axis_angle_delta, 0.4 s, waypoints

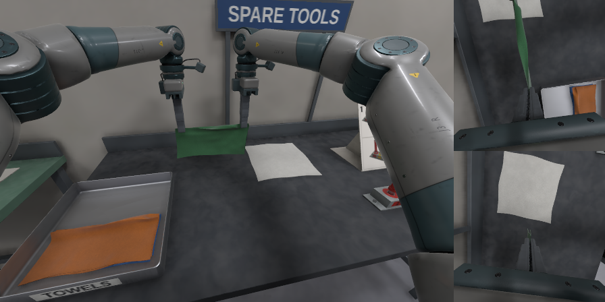R 714 -199 201, -1 0 -100, -100 3 1, 3. L 718 29 202, -1 0 -100, -100 2 1, 4. Base. Head -11 32. Camera 145 -20 449, 83 -17 -53, -20 -98 0

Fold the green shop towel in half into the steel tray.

right position: -0.9 6.0 0.2; rotation: -0.97 0.15 -0.17 0.1; gripper: 0.2
left position: -1.0 6.1 0.0; gripper: 0.5
base: 0.0 0.0 0.0
